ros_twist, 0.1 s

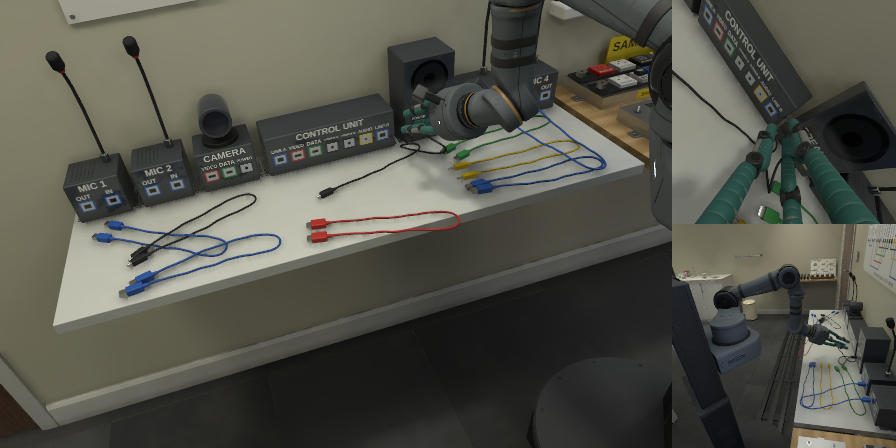R 574 -203 852, 72 -51 -47, 39 -26 89, 24. Base. Camera 268 745 1389, 38 -68 -63, -91 -40 -11

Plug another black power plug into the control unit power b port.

twist: {linear: {x: 0.043, y: 0.094, z: 0.009}, angular: {x: -0.01, y: -0.04, z: 0.72}}
gripper: {position: 0.024}
cmd_vel: {linear: {x: 0.000, y: 0.000}, angular: {z: 0.00}}
